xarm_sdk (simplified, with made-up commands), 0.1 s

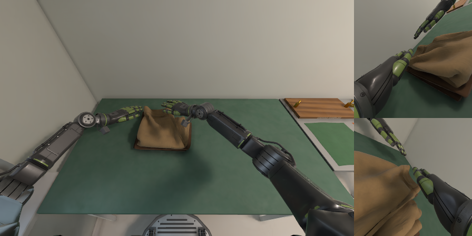R 606 14 843, 19 26 -95, 65 69 32, 28, tips 55 104 75, 27 143 97, 5 150 106, -18 145 97, -40 122 85. L 564 248 837, 16 -30 -94, -77 56 -31, 29, tips 55 -104 74, 26 -143 97, 5 -153 102, -18 -145 97, -40 -123 85. Base. Head 0 48. Camera 103 1 1407, 67 0 -75, 0 -100 0
right.set_servo_cartesian([605.5, 13.8, 843.0, 161.4, -2.5, 137.2])
right.set_gripper_position(249)
right.move_thumb(55.3, 103.6, 74.5)
right.move_index(26.7, 143.2, 97.0)
right.move_middle(4.6, 150.2, 106.2)
right.move_ring(-17.7, 144.7, 97.4)
right.move_little(-39.6, 122.5, 85.3)
left.set_servo_cartesian([563.7, 248.4, 836.7, -161.8, -8.3, -128.8])
left.set_gripper_position(259)
left.move_thumb(55.4, -103.9, 74.1)
left.move_index(26.5, -143.4, 96.9)
left.move_middle(4.6, -153.0, 102.0)
left.move_ring(-17.8, -144.8, 97.4)
left.move_little(-39.8, -122.5, 85.5)
base.move(0.0, 0.0, 0.0)
head.move(-0.1, 48.1)

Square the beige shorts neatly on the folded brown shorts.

right.set_servo_cartesian([597.5, 31.3, 826.0, 161.2, -0.9, 142.1])
right.move_thumb(55.2, 103.6, 74.6)
right.move_index(26.6, 142.8, 97.1)
right.move_middle(4.7, 153.1, 102.0)
right.move_ring(-17.8, 144.6, 97.2)
right.move_little(-39.9, 122.1, 85.6)
left.set_servo_cartesian([544.5, 253.4, 822.9, -161.2, -3.4, -133.1])
left.move_index(26.5, -143.4, 97.0)
left.move_middle(4.6, -153.5, 101.3)
left.move_ring(-17.5, -144.3, 98.1)
left.move_little(-40.0, -122.9, 85.1)
base.move(0.0, -0.1, 0.0)
